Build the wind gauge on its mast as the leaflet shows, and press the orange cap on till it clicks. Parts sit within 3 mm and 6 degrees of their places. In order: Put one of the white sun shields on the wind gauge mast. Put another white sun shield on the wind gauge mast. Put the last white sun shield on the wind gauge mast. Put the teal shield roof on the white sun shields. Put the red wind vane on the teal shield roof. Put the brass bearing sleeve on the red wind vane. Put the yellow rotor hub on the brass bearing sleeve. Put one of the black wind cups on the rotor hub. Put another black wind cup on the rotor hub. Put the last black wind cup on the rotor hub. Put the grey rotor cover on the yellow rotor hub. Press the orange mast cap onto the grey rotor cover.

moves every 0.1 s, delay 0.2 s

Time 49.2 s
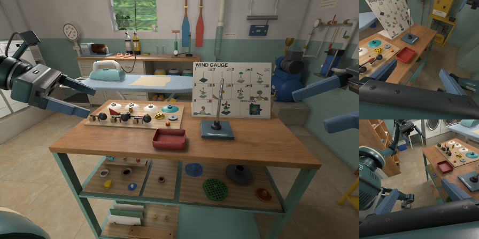C528 R554528313415549520523500597110e619554252 L443539344579553529530508405110e380567284 E522529

hold
R500498500 L500498500
R500493500e500493500 L500493500e500493500
R500485500e500485500 L500485500e500485500
R500478500e500479500 L500479500e500479500
R500474500e500476501 L500474500e499475501
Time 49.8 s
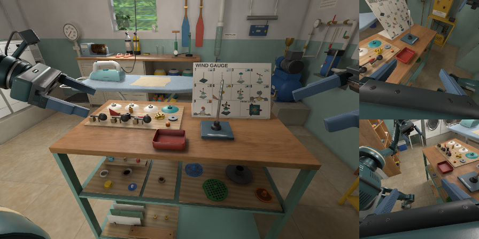C528 R554528313415549520523500597110e619554252 L443538344579553529530508405110e380566284 E522529

R500476500e500477501 L500475500e499476501
R500479500e500479501 L500478500e500479500
R500480500e500480500 L500480500e500480500
R500481500e500481500 L500481500e500481500
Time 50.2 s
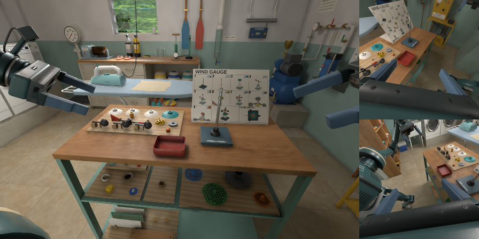C528 R554526313415549520522500597110e619553253 L443537344579553529530508405110e380565284 E522529

R500481500e500481500 L500481500e500481500
R500480500e500480500 L500480500e500480500
R500480500e500480500 L500481500e500481499
R500481500e500480499 L500481500e500481499
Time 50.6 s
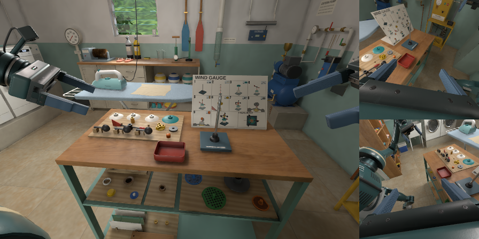C528 R554526313415549520522500597110e619554253 L443537344579553529530508405110e380566284 E522529

R500480500e500479499 L500480500e500480500
R500480500e500480500 L500480500e500480500
R500483500e500483499 L500484500e501483499
R500490500e501488498 L500490500e501489498
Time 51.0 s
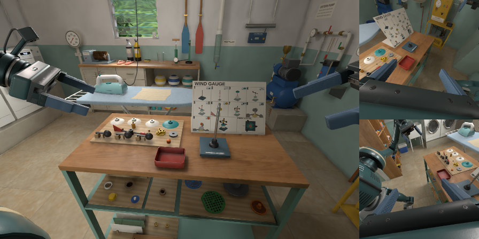C528 R554526313415549520523500597110e619553253 L443537344579553529530508405110e380565284 E522529

Le501496499
hold
hold
hold
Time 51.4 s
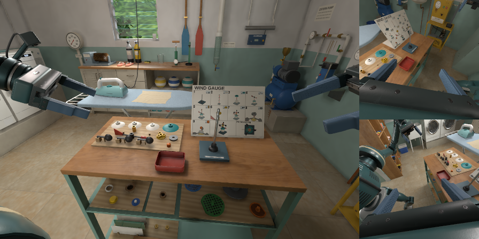C528 R554528313415549520523500597110e619554252 L443539344579553529530508405110e380567283 E522529

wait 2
B501503501
B502506503
B504509505
B505511506
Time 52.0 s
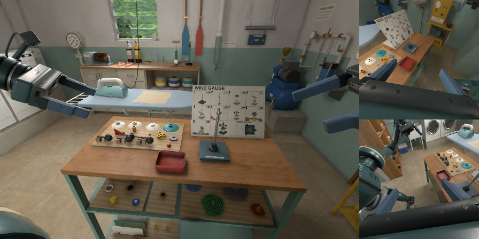C528 R554528313415549520523500597110e619554251 L443539344579553529530508405110e380567284 E522529

B506514507
B507517508
B508520510
B510523512
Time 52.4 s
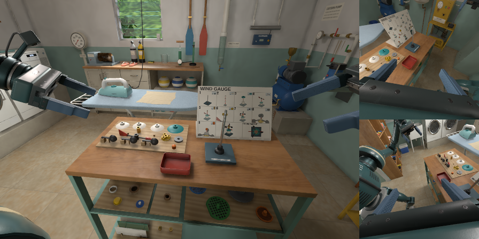C528 R554528313415549520523500597110e619554252 L443539344579553529530508405110e380567284 E522529

B511525513
B511528514
B512530515
B513532516
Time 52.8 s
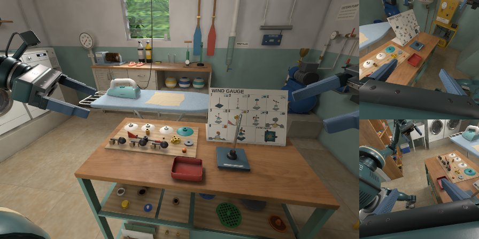C528 R554528313415549520523500597110e620554250 L443539344579553529530508405110e381567283 E522529

B514533517
B514535518
B515537518
B515538519
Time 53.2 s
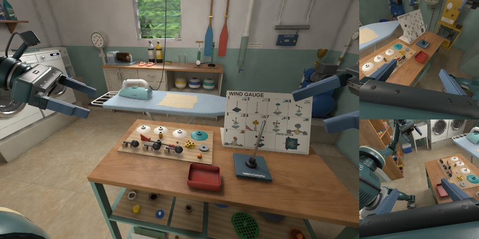C528 R554528313415549520523500597110e619554252 L443539344579553529530508405110e380567284 E522529

B516539520
B516540520
B517541520
B517542521
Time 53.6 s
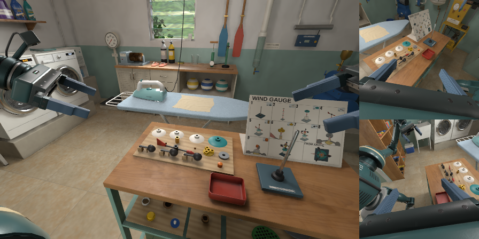C528 R554528313415549520523500597110e619554252 L443539344579553529530508405110e380567284 E522529

B517542521
B517542521
B517541521
B516541521
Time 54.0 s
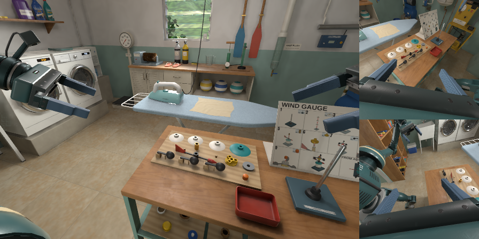C528 R554528313415549520523500597110e619554252 L443539344579553529530508405110e380567284 E522529

B516540520
B516540520
B516539520
B515538519
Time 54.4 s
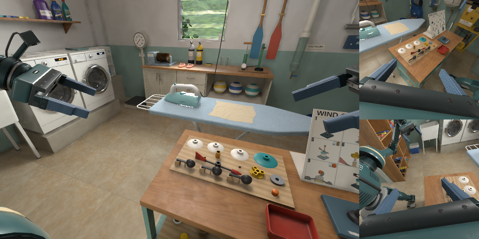C528 R554528313415549520523500597110e619554252 L443539344579553529530508405110e380567284 E522529

B514536518
B514534517
B513532516
B513530515
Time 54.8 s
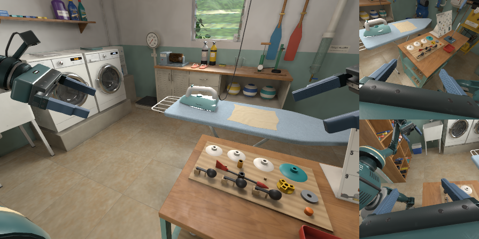C528 R554528313415549520523500597110e619554252 L443539344579553529530508405110e380567284 E522529

B512528514
B511526513
B509523512
B508520511
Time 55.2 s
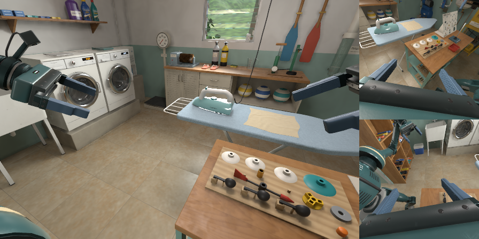C528 R554528313415549520523500597110e620554250 L443539344579553529530508405110e381567283 E522529

B507518509
B507516508
B505513506
B504509505
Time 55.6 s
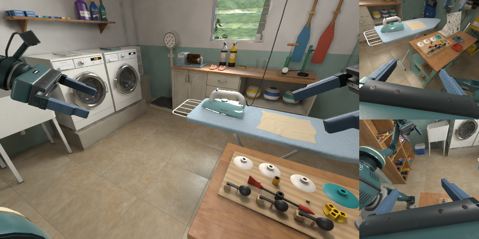C528 R554528313415549520523500597110e620554251 L443539344579553529530508405110e381567283 E522529

B503506503
hold
hold
hold
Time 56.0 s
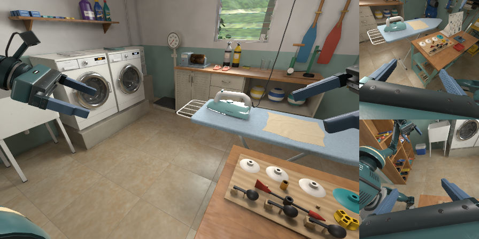C528 R554528313415549520523500597110e619554252 L443539344579553529530508405110e380567283 E522529

hold
hold
hold
E492501
E471503
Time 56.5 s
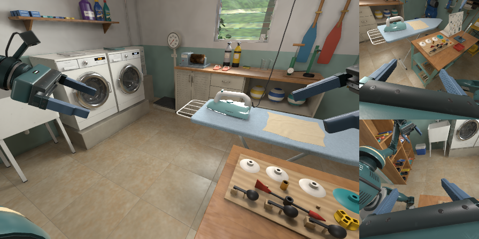C528 R554528313415549520522500597110e619554252 L443539344579553529530508405110e380567283 E522529

E438507
E403511
E376514
E360516
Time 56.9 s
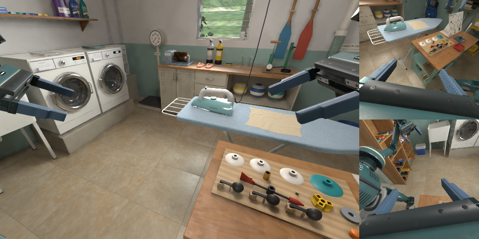C530 R536528323413549502503500600110e612554275 L421538331572553545548508413110e371566259 E510531

E360516
E374514
E401511
E438507
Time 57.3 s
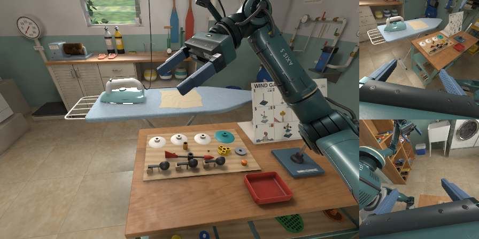C533 R478526328426549455448500585110e567552330 L377537272536553577588508453110e375565185 E477534

hold
hold
hold
hold
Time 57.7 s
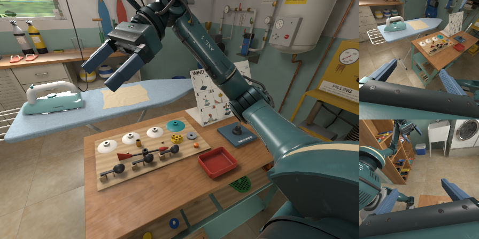C535 R458526322437549440431500572110e544552342 L371536246519553582596508473110e387564160 E465536

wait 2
R494511507501505499496
R488523514501511499490
R484533520501516498500
R482537523502518498494
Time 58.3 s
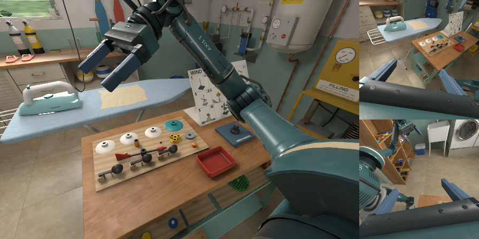C535 R456528323435550443434500575102e546554342 L371536245519553583596508473110e387564160 E465536

R481539525502519497500
R480540525501520497494
R481540526501520497500
R482540525502520497494
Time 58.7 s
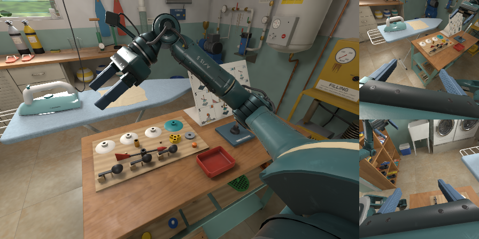C535 R448544333424554462456500590090e550559340 L371536245519553583596508473110e387564159 E465536

R482539525502520497500
R482539525501520497493
R482539525500519497500
R483540525500519497494
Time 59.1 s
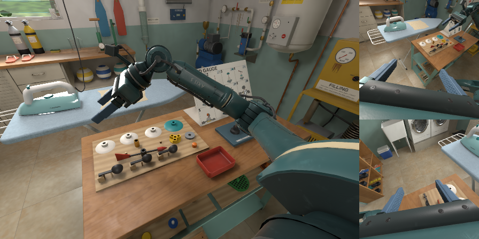C535 R440561343419558486483500598077e551563339 L371536245519553583596508473110e387564159 E465536

R483540525500520497500
R483540525500520497494
R483539525500520497500
R484539525500520497494
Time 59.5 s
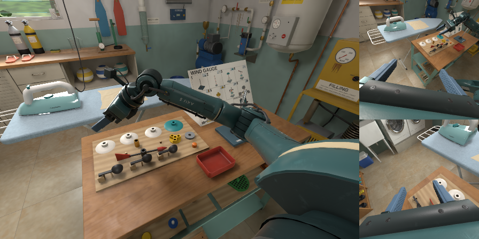C535 R433577354421561508510501599064e546568338 L371536245519553582596508473110e387564159 E465536

R485540525500520497500
R484540525499520497494
R484540524499520497500
R485539523499520497496
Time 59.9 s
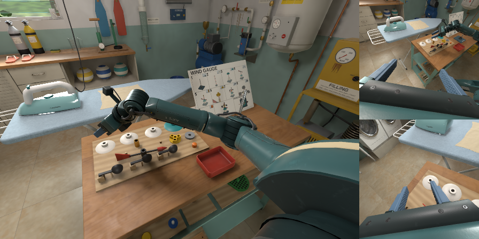C535 R425596365430565531540500591050e536574335 L371536245519553582596508473110e387564159 E465536

R488533520499517497500
R491527516499514498500
R495516510499508499500
hold
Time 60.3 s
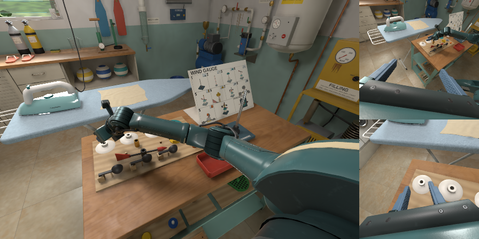C535 R420609373441568544559500581046e525578331 L371536245519553582596508473110e387564159 E465536

R500499501500501500500
hold
hold
R492511504
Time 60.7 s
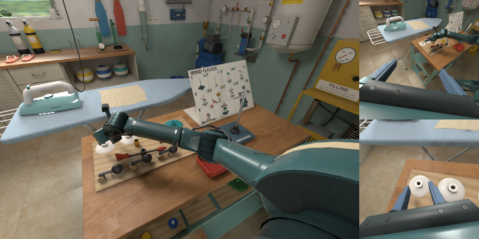C535 R419611375443568546563500577046e523579330 L371536245519553582596508473110e387564159 E465536

R484522508
R481527510
R484524510
R491519507
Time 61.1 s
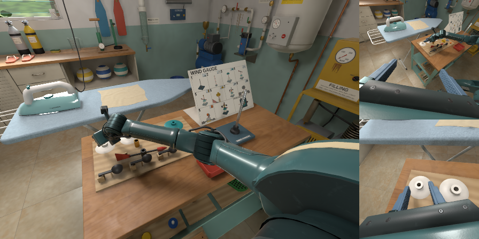C535 R415617377444568546563500577046e517579327 L371536245519553582596508473110e387564159 E465536

R496514503
hold
R500503500
hold
